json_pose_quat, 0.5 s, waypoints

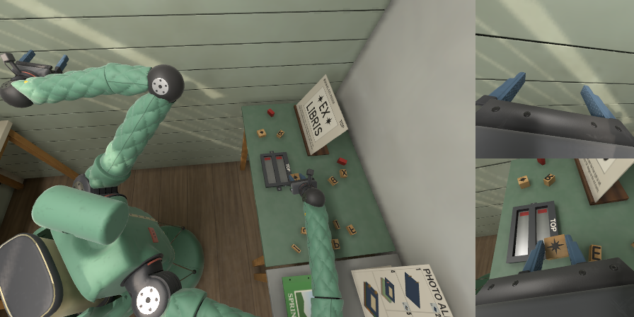R 818 -237 951, 42 61 -67, 86 -51 7, 41. L 240 670 1345, 67 74 -7, 73 -67 -10, 110. Base. Camera 298 -349 1947, 32 33 -89, 76 -65 4
{"right": {"position": [0.818, -0.237, 0.951], "rotation": [0.170, -0.788, -0.464, -0.367], "gripper": 0.041}, "left": {"position": [0.240, 0.670, 1.345], "rotation": [0.308, -0.683, -0.261, -0.608], "gripper": 0.110}, "base": [0.000, 0.000, 0.000]}

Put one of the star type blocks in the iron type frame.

{"right": {"position": [0.803, -0.190, 0.927], "rotation": [0.154, -0.799, -0.444, -0.374], "gripper": 0.031}, "left": {"position": [0.240, 0.669, 1.345], "rotation": [0.308, -0.684, -0.261, -0.608]}}
